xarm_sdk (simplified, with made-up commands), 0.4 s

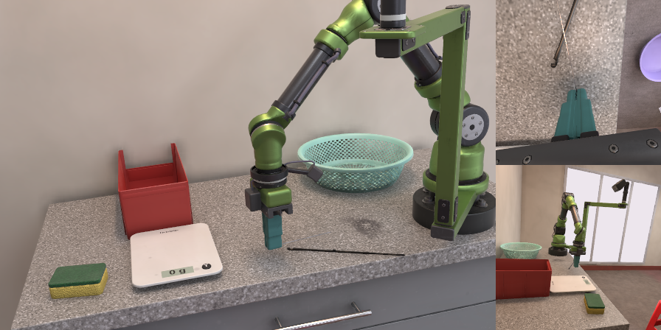R 262 330 43, 0 1 -100, -79 62 0, 1. Camera -221 1122 540, 52 -78 -34, -84 -53 -7
arm.set_servo_cartesian([262.0, 330.2, 43.3, 179.9, 0.3, -128.1])
arm.set_gripper_position(6)

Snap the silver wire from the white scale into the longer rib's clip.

arm.set_servo_cartesian([243.3, 298.1, 38.3, 179.8, 0.2, -145.0])
arm.set_gripper_position(43)
